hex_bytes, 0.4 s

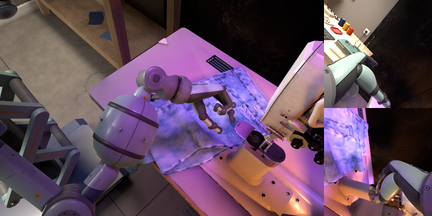R 154 503 276, 57 56 -60, 73 -1 68, 21, tips 15 22 124, 15 72 125, 6 44 74, -10 41 66. L -283 299 794, 96 25 -15, -14 -6 -99, 96, tips 15 12 123, 21 -106 124, 4 -106 125, -13 -107 122. Camera 685, -1 84 54, 100 1 0

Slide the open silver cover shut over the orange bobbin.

7CB7FA876800800800C79800800800800800800800800800800800800800800800800800800000800800800800800800800800800800800800
